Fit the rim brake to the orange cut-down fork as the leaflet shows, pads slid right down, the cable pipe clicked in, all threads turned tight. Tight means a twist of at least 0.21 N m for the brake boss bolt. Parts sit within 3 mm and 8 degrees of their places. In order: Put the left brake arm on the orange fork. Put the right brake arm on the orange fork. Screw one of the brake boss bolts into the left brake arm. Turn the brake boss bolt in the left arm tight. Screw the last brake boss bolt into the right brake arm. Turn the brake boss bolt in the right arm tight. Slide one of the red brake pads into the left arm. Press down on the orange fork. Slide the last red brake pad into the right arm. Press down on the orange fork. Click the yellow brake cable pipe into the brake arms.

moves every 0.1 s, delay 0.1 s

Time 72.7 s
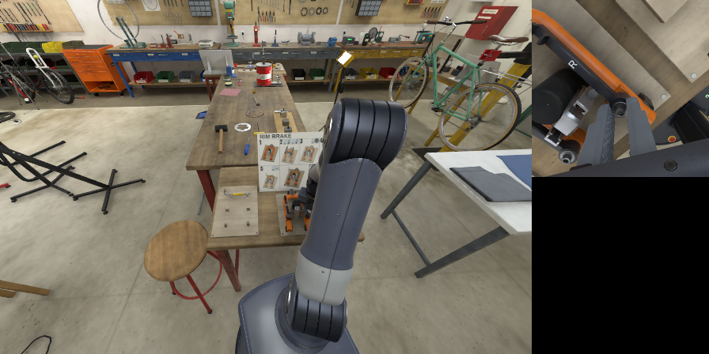C545 R545661357500600500590500457016e535534309

R500500499500513500500
R500500499500535500500
R500500499500550500500
R500500499500554500500
R500500499500555499500
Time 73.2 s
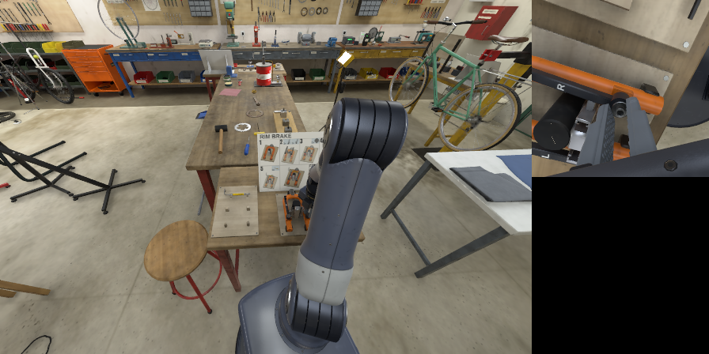C545 R545661357500600501555501417016e535534309

R500500499500556499500
R500500499500556500500
R500500499500555501500
R500500499500555500500
R500500499499556500500
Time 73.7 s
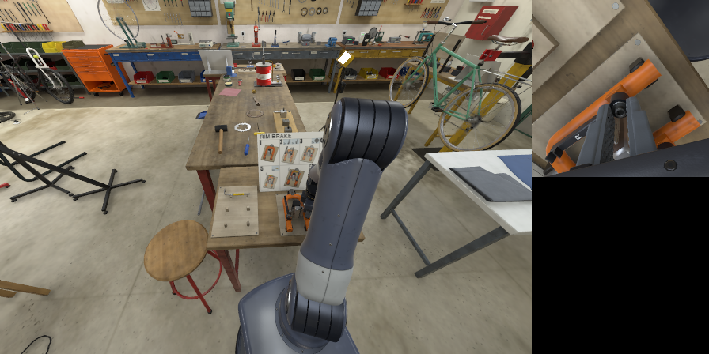C545 R545662358500600501457501410016e535534309

R500500499499556500500
R500500499500556500500
R500500499500555500500
R500500499500556500500
R500500499500556500500
